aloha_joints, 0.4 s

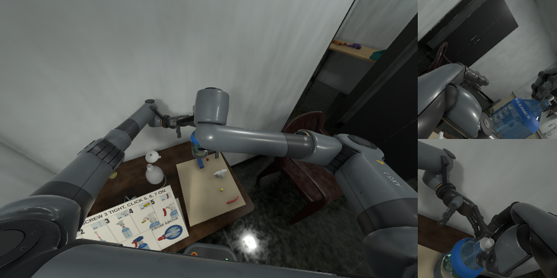R joints 65 34 -63 124 34 -93 78, 499 77 439, 10 4 -99, 96 25 11, 15, tips 17 30 123, 25 64 124, 6 58 124, -14 43 56. L joints 51 34 -33 39 142 -99 -9, 568 135 355, -75 -66 0, -66 75 -1, 96, tips 17 13 122, 29 -105 124, 6 -107 125, -18 -107 121. Torso joints 821. Base. Head 6 49. Camera 129 8 803, 66 7 -75, 10 -100 0
[0.885, 0.599, -0.584, 0.678, 2.483, -1.720, -0.162, 1.00, 0.017, 0.013, 0.122, 0.029, -0.105, 0.124, 0.006, -0.107, 0.125, -0.018, -0.107, 0.121, 1.140, 0.599, -1.106, 2.163, 0.588, -1.617, 1.361, 0.15, 0.017, 0.030, 0.123, 0.025, 0.064, 0.124, 0.006, 0.058, 0.124, -0.014, 0.043, 0.056, 0.821, 0.000, 0.000, 0.000, 0.100, 0.849]

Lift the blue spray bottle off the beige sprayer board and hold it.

[0.819, 0.656, -0.597, 0.852, 2.503, -1.636, -0.124, 1.00, 0.017, 0.013, 0.122, 0.030, -0.107, 0.124, 0.006, -0.107, 0.125, -0.018, -0.107, 0.121, 1.141, 0.598, -1.105, 2.165, 0.589, -1.621, 1.363, 0.00, 0.022, 0.058, 0.112, 0.023, 0.044, 0.116, 0.006, 0.050, 0.121, -0.013, 0.042, 0.056, 0.821, 0.000, 0.000, 0.000, 0.101, 0.848]
